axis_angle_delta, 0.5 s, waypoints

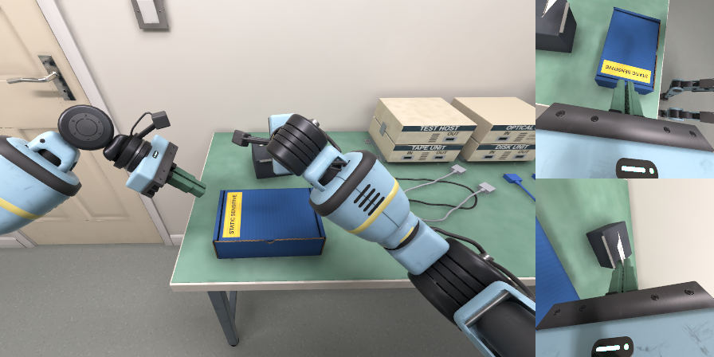R 676 -29 174, 84 9 -54, 54 8 84, 0. L 557 138 143, 4 -70 -71, -100 -3 -3, 4. Base. Head -1 42. Camera 207 -1 489, 74 -1 -67, -1 -100 0

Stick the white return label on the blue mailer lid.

right position: -14.9 2.1 -1.2; rotation: 0.10 -0.88 -0.47 13.8; gripper: 0.0
left position: 0.0 0.0 0.0; rotation: 0.97 0.08 0.24 0.1; gripper: 0.7
